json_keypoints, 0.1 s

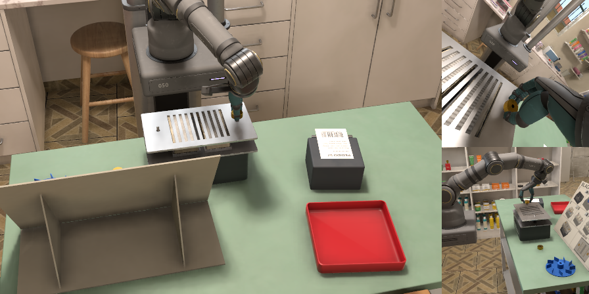R 474 95 928, 0 0 -100, -97 25 0, 21, tips 12 22 104, 20 55 105, 6 56 105. Base. Camera 1562 -179 1748, -75 16 -64, 21 98 0
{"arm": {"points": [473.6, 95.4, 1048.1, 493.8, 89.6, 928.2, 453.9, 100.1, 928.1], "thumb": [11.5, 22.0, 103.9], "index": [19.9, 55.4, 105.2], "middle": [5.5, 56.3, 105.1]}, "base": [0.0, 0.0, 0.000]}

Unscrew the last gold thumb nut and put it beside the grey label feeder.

{"arm": {"points": [473.6, 95.0, 1064.6, 486.5, 91.1, 944.7, 461.1, 97.8, 944.6], "thumb": [12.7, 36.5, 99.8], "index": [18.4, 47.1, 103.0], "middle": [5.4, 49.1, 102.7]}}
